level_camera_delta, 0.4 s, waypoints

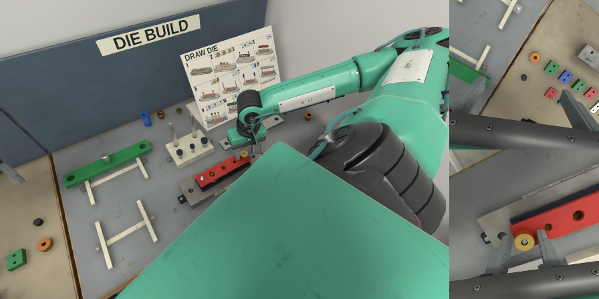R 67 605 439, 0 100 0, -94 0 -34, 38. L -494 431 196, 0 100 0, -57 0 -82, 110. Base. Head -47 53. Camera 685, 0 80 60, 100 0 0

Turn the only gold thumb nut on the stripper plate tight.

R500500501501407499500 L500500500 B501500500 E501500
